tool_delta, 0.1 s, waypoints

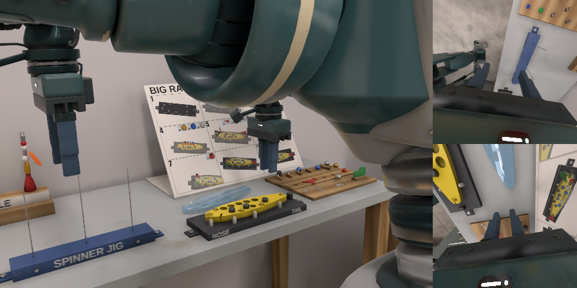R 120 277 918, 0 100 0, -55 0 83, 21. L -216 140 520, 0 100 0, -53 0 85, 63. Base. Camera 341, -1 23 97, 100 3 0

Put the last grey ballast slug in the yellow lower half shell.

R474515501499499493500 L499501500501500499500 B500500500
